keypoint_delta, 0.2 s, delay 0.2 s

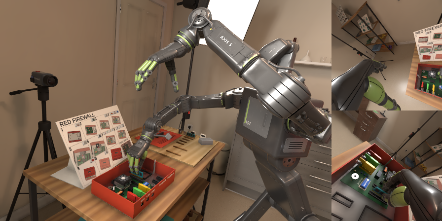R -75 505 824, -4 100 -7, -51 -8 -85, 0, tips 15 41 124, 23 55 125, 6 55 125, -10 43 56, -22 42 51. L -14 90 616, 0 100 0, 97 0 23, 96, tips 15 12 123, 21 -106 124, 4 -106 125, -13 -107 122, -28 -104 102. Base. Camera 568, 3 25 97, 99 -11 0

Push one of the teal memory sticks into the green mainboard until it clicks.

R499504501502500500502501501t501515495i499492497m500493497r500500500l501500500 L500500500 B500500500
